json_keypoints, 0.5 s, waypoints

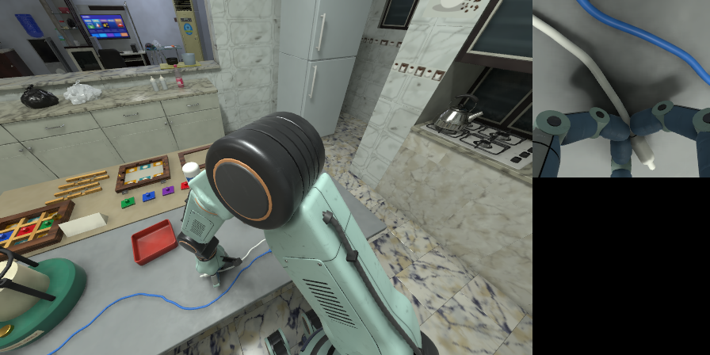R 334 234 12, 0 0 -100, -42 91 0, 1, tips 0 -1 130, 12 10 130, -8 5 130. Base. Camera 50 175 678, 66 -31 -68, -42 -91 0
{"arm": {"points": [334.2, 234.6, 132.1, 338.3, 224.5, 12.2, 329.5, 243.6, 12.1], "thumb": [0.0, -0.6, 129.9], "index": [11.8, 9.7, 130.2], "middle": [-8.5, 4.9, 129.5]}, "base": [0.0, 0.0, 0.000]}

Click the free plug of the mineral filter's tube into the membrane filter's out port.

{"arm": {"points": [393.5, 212.2, 157.9, 391.9, 202.1, 38.0, 394.4, 222.0, 37.9], "thumb": [0.0, 12.5, 120.8], "index": [-5.0, -3.3, 117.8], "middle": [5.5, -3.2, 117.7]}, "base": [-0.1, 0.0, 0.000]}
